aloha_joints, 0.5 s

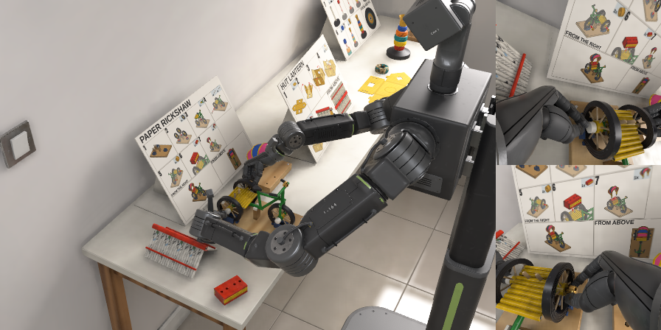R joints 35 21 -56 85 40 -45 73, 544 33 836, -12 73 -68, 96 -8 -26, 5, tips 14 26 105, 14 50 107, 6 37 55, -8 36 48, -18 34 44. L joints 37 43 -52 69 108 -48 30, 548 180 835, -24 -89 -39, -85 0 53, 0, tips 8 -38 102, 17 -38 104, 5 -37 59, -8 -35 52, -18 -34 47. Torso joints 761. Base. Camera -133 1268 1984, 39 -70 -60, -88 -48 0
[0.650, 0.748, -0.912, 1.202, 1.877, -0.841, 0.521, 0.00, 0.008, -0.038, 0.102, 0.017, -0.038, 0.104, 0.005, -0.037, 0.059, -0.008, -0.035, 0.052, -0.018, -0.034, 0.047, 0.619, 0.363, -0.969, 1.478, 0.704, -0.789, 1.280, 0.06, 0.014, 0.026, 0.105, 0.014, 0.050, 0.107, 0.006, 0.037, 0.055, -0.008, 0.036, 0.048, -0.018, 0.034, 0.044, 0.761, 0.000, 0.000, 0.000]

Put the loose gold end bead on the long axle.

[0.650, 0.747, -0.912, 1.203, 1.876, -0.840, 0.521, 0.00, 0.010, -0.039, 0.102, 0.017, -0.040, 0.105, 0.005, -0.037, 0.058, -0.008, -0.034, 0.051, -0.018, -0.033, 0.048, 0.619, 0.362, -0.970, 1.475, 0.704, -0.787, 1.279, 0.20, 0.013, 0.018, 0.105, 0.013, 0.060, 0.106, 0.006, 0.037, 0.058, -0.008, 0.034, 0.050, -0.018, 0.034, 0.045, 0.761, 0.000, 0.000, 0.000]
